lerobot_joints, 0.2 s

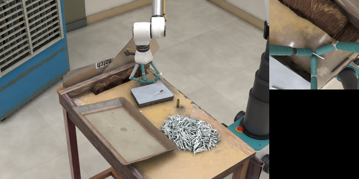R joints 88 51 -115 98 89 -62 -133, 562 -300 -21, -4 8 -100, -100 2 4, 8, tips 0 -10 166, 10 5 167, -10 5 167. Torso joints 380. Camera 1634 911 1225, -50 -61 -62, -77 64 1
{"j1.pos": 88.2, "j2.pos": 51.4, "j3.pos": -114.9, "j4.pos": 97.5, "j5.pos": 88.8, "j6.pos": -61.7, "j7.pos": -133.2, "grip.pos": 5, "thumb_x.pos": 0.0, "thumb_y.pos": -9.8, "thumb_z.pos": 166.2, "index_x.pos": 9.6, "index_y.pos": 5.5, "index_z.pos": 167.0, "middle_x.pos": -9.7, "middle_y.pos": 5.3, "middle_z.pos": 167.2, "t1.pos": 379.5}

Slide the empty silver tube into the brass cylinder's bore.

{"j1.pos": 88.1, "j2.pos": 51.3, "j3.pos": -114.9, "j4.pos": 97.3, "j5.pos": 88.9, "j6.pos": -61.7, "j7.pos": -133.4, "grip.pos": 9, "thumb_x.pos": 0.0, "thumb_y.pos": -15.8, "thumb_z.pos": 168.2, "index_x.pos": 11.7, "index_y.pos": 6.8, "index_z.pos": 167.4, "middle_x.pos": -11.6, "middle_y.pos": 6.7, "middle_z.pos": 167.6, "t1.pos": 379.4}
